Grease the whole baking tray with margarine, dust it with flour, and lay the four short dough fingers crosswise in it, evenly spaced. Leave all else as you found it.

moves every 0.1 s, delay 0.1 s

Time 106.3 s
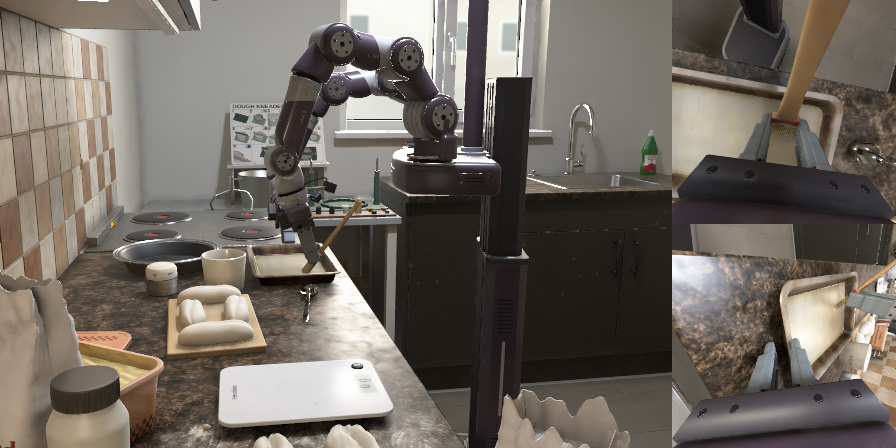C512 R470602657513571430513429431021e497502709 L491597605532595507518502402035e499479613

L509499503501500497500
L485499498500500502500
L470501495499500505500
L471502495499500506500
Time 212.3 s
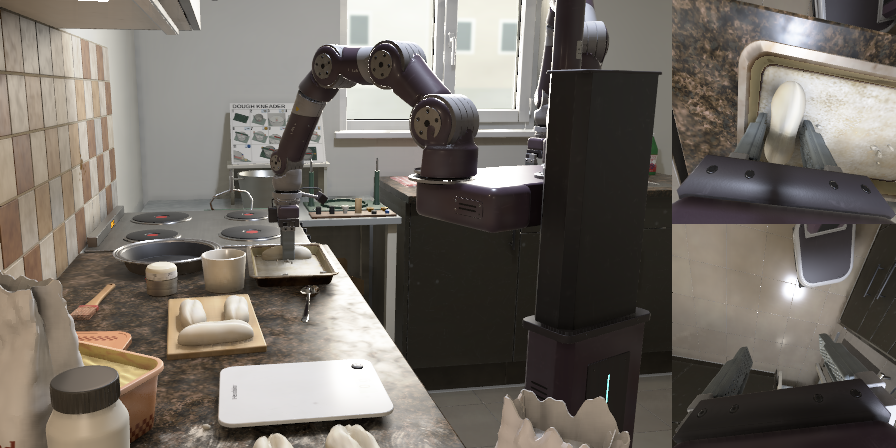C512 R637567670501600501415501447094e633448636 L471605638500600500515500401047e500491609

hold
hold
hold
hold
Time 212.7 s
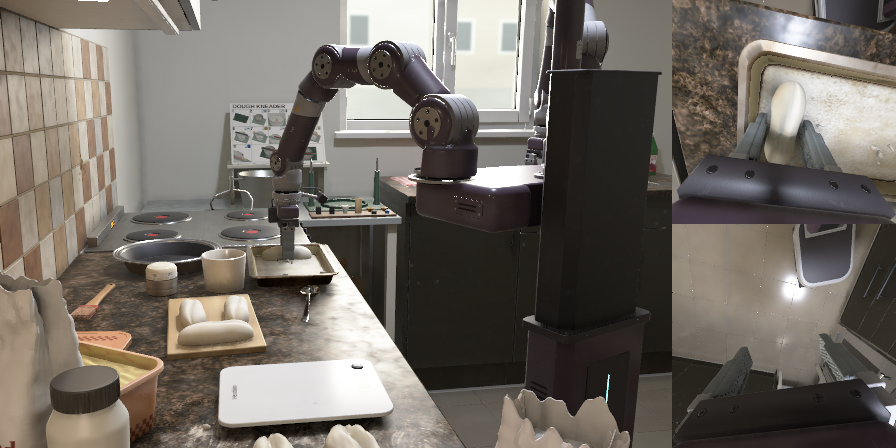C512 R637567670501600501415501447094e633448636 L471605638500600500515500401047e500491609

L500485499
L500470499
L501460498
L501458494500501500503
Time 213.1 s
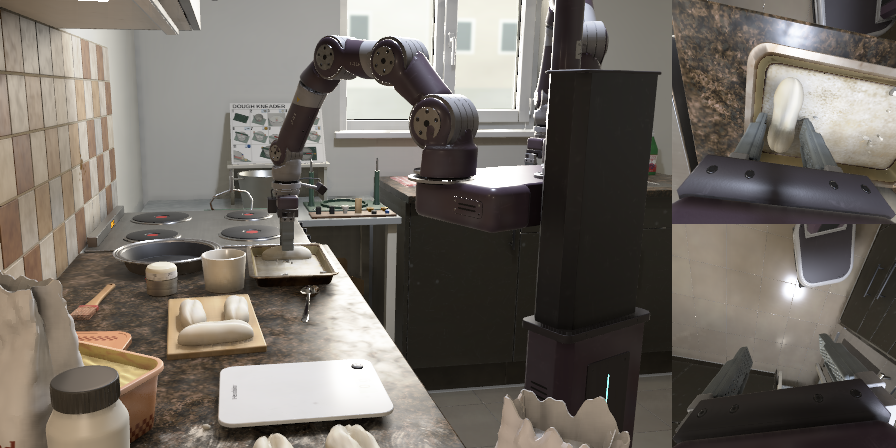C512 R636567670501600501415501447094e633448636 L470594638500600501515501401047e503483607

L499465484499506500500
L497476473499511500500
L496488463499515499500
L495495456499517499500
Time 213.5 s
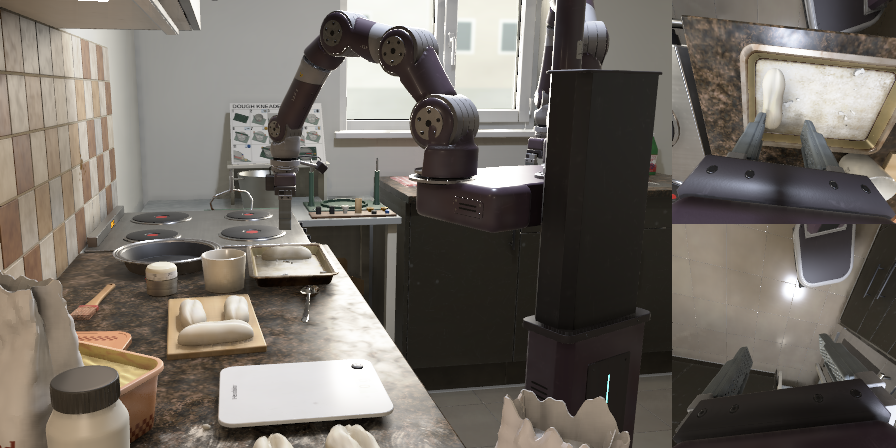C512 R637567670501600501415501447094e633448636 L469584628500600500501500400050e504473599

L495498453499518500500
L495498453499519500500
L495499452499519500500
L495499451499518500500
